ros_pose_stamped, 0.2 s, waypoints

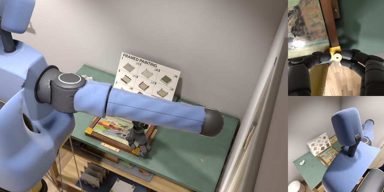R 378 -413 48, 0 0 -100, -26 -97 0, 24, tips 0 -24 158, 15 23 160, -15 23 160. Base. Camera -646 -861 1571, 66 28 -70, 43 -90 5
pose: {position: {x: 0.3785, y: -0.4133, z: 0.0478}, orientation: {x: 0.991, y: -0.130, z: 0.000, w: 0.002}}
gripper: {position: 0.0245}
thumb: {thumb_x: 0.0000, thumb_y: -0.0241, thumb_z: 0.1584}
index: {index_x: 0.0152, index_y: 0.0228, index_z: 0.1600}
middle: {middle_x: -0.0152, middle_y: 0.0230, middle_z: 0.1599}
base: {forward: 0.0000, left: 0.0000, turn_left: 0.000}

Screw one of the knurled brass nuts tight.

pose: {position: {x: 0.3776, y: -0.4133, z: 0.0466}, orientation: {x: 0.996, y: 0.088, z: 0.000, w: 0.001}}
gripper: {position: 0.0239}
thumb: {thumb_x: 0.0000, thumb_y: -0.0236, thumb_z: 0.1584}
index: {index_x: 0.0152, index_y: 0.0225, index_z: 0.1598}
middle: {middle_x: -0.0152, middle_y: 0.0229, middle_z: 0.1598}
